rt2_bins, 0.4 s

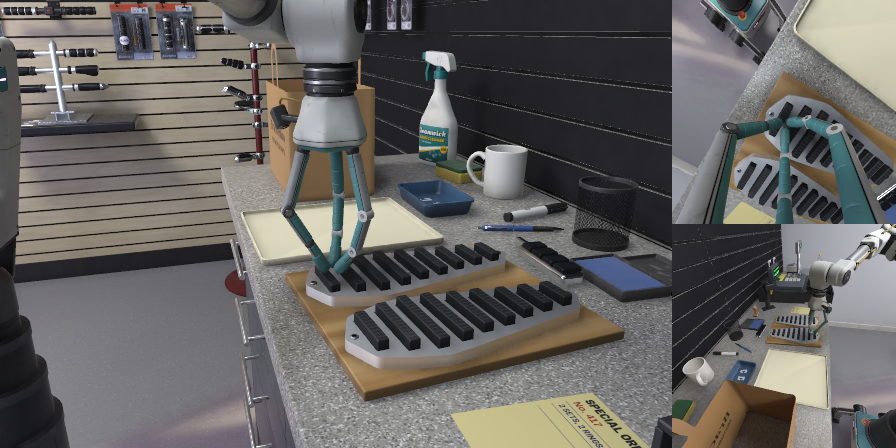R 516 -199 52, 0 1 -100, 98 20 0, 7, tips 0 -9 201, 9 6 202, -8 6 202. Base. Camera 433 -833 323, 13 93 -33, 99 -14 -1

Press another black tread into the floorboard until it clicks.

0 142 131 121 128 128 128 248 128 128 128 126 126 126 128 127 127 128 128 128
